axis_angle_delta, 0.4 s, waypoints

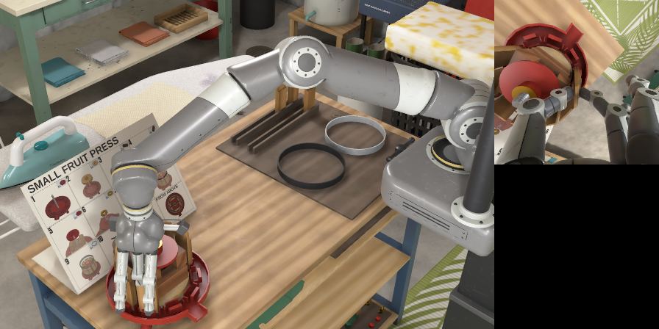R 448 604 172, -1 3 -100, -60 80 3, 6, tips 0 -16 175, 30 96 176, 0 13 178, -30 101 174. Base. Camera -435 1197 1266, 55 -57 -61, -72 -69 0

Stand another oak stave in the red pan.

position: 0.0 0.0 -0.1; gripper: 1.3; thumb: 0.0 -0.3 0.0; index: 0.0 1.4 -0.8; middle: 0.0 0.4 0.0; ring: 0.0 1.2 -0.7
base: 0.0 0.0 0.0
